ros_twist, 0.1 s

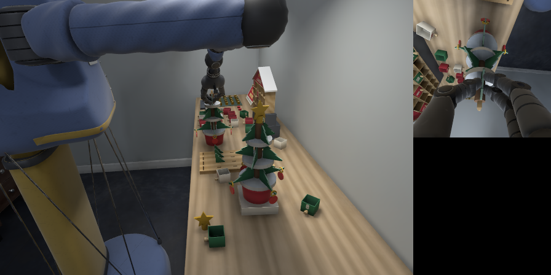R 638 168 272, 8 57 -82, -99 16 1, 0, tips 0 -11 177, 15 11 178, -15 9 178. Base. Camera 356 -969 611, 19 88 -43, 97 -23 -6

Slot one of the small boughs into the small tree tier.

twist: {linear: {x: -0.004, y: 0.000, z: -0.017}, angular: {x: 0.00, y: 0.00, z: 0.00}}
gripper: {position: 0.000}
thumb: {thumb_x: 0.000, thumb_y: 0.000, thumb_z: 0.000}
index: {index_x: 0.000, index_y: 0.000, index_z: 0.000}
middle: {middle_x: 0.000, middle_y: 0.000, middle_z: 0.000}
cmd_vel: {linear: {x: 0.000, y: 0.000}, angular: {z: 0.00}}
